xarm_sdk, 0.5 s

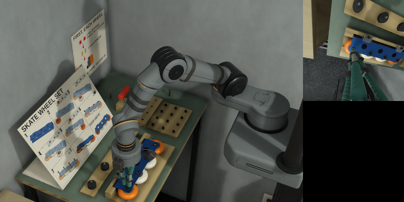R 451 310 83, 0 0 -100, 88 -48 0, 7. Base. Camera -27 1135 1304, 32 -68 -66, -90 -43 1
arm.set_servo_cartesian([450.8, 309.7, 82.8, 179.8, 0.1, 61.4])
arm.set_gripper_position(48)
base.move(0.0, 0.0, 0.0)

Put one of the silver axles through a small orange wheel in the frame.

arm.set_servo_cartesian([450.7, 310.0, 67.3, 179.8, 0.0, 61.4])
arm.set_gripper_position(0)
